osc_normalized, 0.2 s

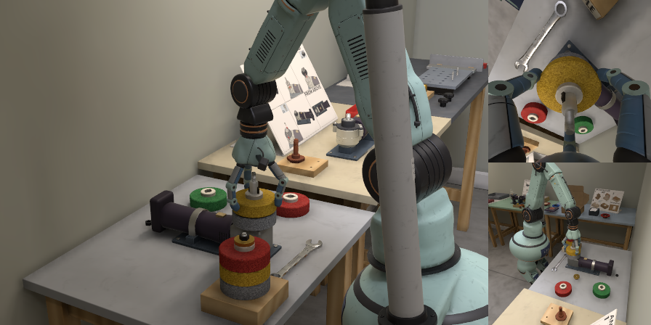R 335 -98 141, 1 1 -100, 98 19 1, 92, tips 0 -54 146, 46 26 146, -48 27 147. Base. Camera -313 1078 747, 46 -81 -36, -87 -49 -2

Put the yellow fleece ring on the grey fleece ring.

[0.000, 0.000, -0.021, 0.000, 0.000, 0.000, -0.09, 0.000, 0.000, 0.000, 0.000, 0.000, 0.000, 0.000, 0.000, 0.000, 0.000, 0.000, 0.000]
